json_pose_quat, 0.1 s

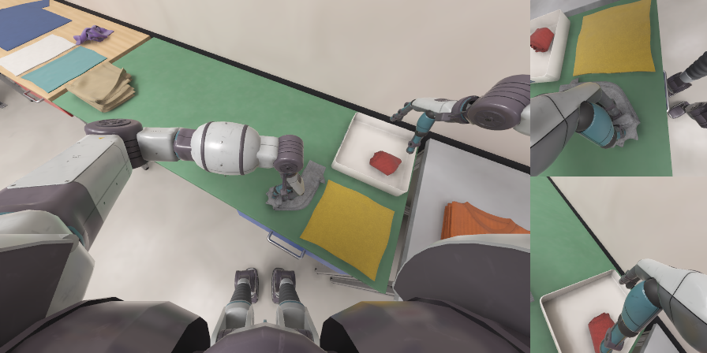R 535 -482 1025, 0 0 -100, 100 1 0, 119, tips 21 -14 152, 30 128 154, 6 130 155. L 366 -48 852, -2 52 -85, -3 85 53, 0, tips 24 -50 152, 31 -72 154, 6 -68 153. Base. Head 0 63. Camera 111 0 1514, 45 0 -89, 0 -100 0
{"right": {"position": [0.535, -0.482, 1.025], "rotation": [0.001, 0.705, 0.709, 0.000], "gripper": 0.119, "thumb": [0.021, -0.014, 0.152], "index": [0.030, 0.128, 0.154], "middle": [0.006, 0.130, 0.155]}, "left": {"position": [0.366, -0.048, 0.852], "rotation": [0.007, 0.020, -0.962, -0.273], "gripper": 0.000, "thumb": [0.024, -0.050, 0.152], "index": [0.031, -0.072, 0.154], "middle": [0.006, -0.068, 0.153]}, "base": [0.000, 0.000, 0.000], "head": [0.001, 1.099]}

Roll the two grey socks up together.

{"right": {"rotation": [0.001, 0.705, 0.709, 0.001], "thumb": [0.021, -0.013, 0.152], "index": [0.030, 0.129, 0.154], "middle": [0.006, 0.129, 0.155]}, "left": {"position": [0.366, -0.057, 0.850], "rotation": [0.006, 0.019, -0.944, -0.329], "thumb": [0.026, -0.078, 0.139], "index": [0.029, -0.050, 0.145], "middle": [0.006, -0.060, 0.149]}}
